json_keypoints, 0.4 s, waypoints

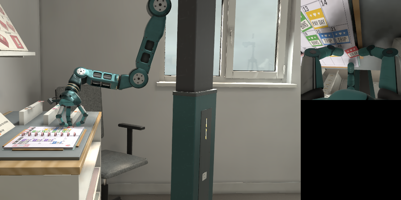R 329 312 885, -16 11 -98, -9 -99 -9, 41, tips 0 -29 137, 25 15 137, -25 15 137. Base. Camera -799 1478 1205, 52 -84 -12, -85 -53 2
{"arm": {"points": [348.6, 298.9, 1002.7, 332.2, 342.1, 887.8, 326.5, 281.2, 882.1], "thumb": [0.0, -28.9, 137.1], "index": [25.3, 14.6, 136.8], "middle": [-25.1, 14.5, 136.8]}, "base": [0.0, 0.0, 0.000]}

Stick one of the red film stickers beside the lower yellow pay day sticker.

{"arm": {"points": [348.2, 300.1, 1008.3, 331.8, 343.3, 893.3, 326.1, 282.4, 887.7], "index": [25.4, 14.2, 136.7], "middle": [-25.2, 14.7, 136.7]}}
